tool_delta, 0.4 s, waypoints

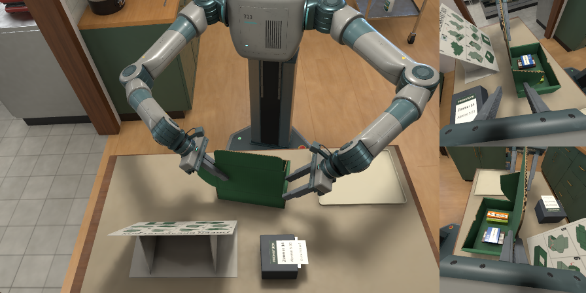R -79 967 662, 63 77 -15, -24 1 -97, 2. L 127 970 606, -62 77 15, 25 1 97, 60. Base. Camera 1138, -8 77 63, 100 10 0

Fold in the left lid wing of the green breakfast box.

R500502500498500501498 L543504536499501500501 B500500500
